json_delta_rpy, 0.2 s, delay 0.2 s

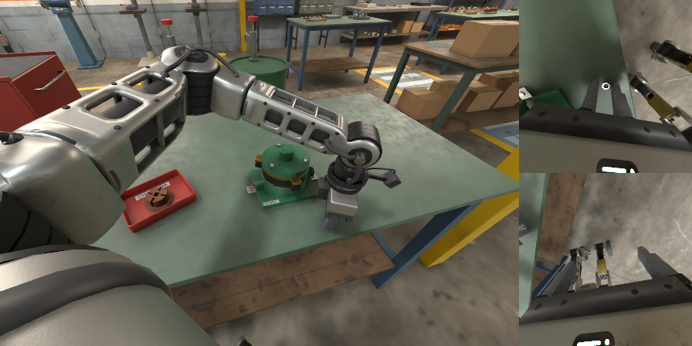R 341 -215 1067, 0 0 -100, 0 -100 0, 110. L 431 68 865, 0 0 -100, -95 -32 0, 24. Base. Head 34 43. Camera 109 46 1271, 61 41 -68, 56 -83 0

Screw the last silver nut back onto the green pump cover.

{"left": {"position": {"x": 0.0, "y": 0.0, "z": 0.7}, "grip": 0.00}}
